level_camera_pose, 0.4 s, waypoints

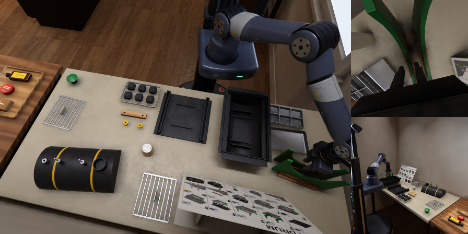R 543 797 208, 0 100 0, -39 0 -92, 28. Base. Camera 1630, 1 88 47, 100 -1 0
R636699302500600500461500408028 B500500500

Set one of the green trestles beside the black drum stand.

R636704302500600500461500408028
